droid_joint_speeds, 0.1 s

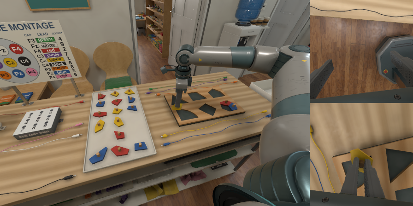R joints 101 66 -103 112 -87 86 -8, 533 -402 90, 0 1 -100, 80 -61 0, 12. L joints -5 120 12 130 117 -76 41, 390 410 228, 0 0 -100, 0 -100 0, 128. Torso joints 623. Base. Head -29 41. Camera 128 -41 557, 66 -37 -66, -48 -88 0

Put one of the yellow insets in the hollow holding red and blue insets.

[0.08, 0.40, -0.05, -0.08, -0.04, 0.10, -1.62, 0.95, -0.01, 0.00, 0.00, 0.00, 0.00, 0.00, 0.00, 0.00, 0.000, 0.000, 0.000, 0.00, 0.00, 0.00]
